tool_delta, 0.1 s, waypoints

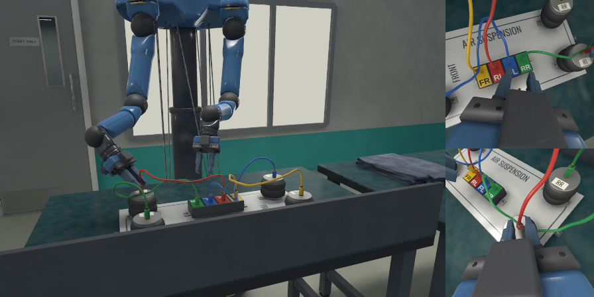R -284 367 992, 68 68 -27, -37 1 -93, 24. L -70 343 1072, -10 80 -59, -99 0 17, 34. Base. Camera 499, 0 24 97, 100 1 0

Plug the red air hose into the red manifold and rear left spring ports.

R496500501501501500500 L521538504491501512500 B500500500
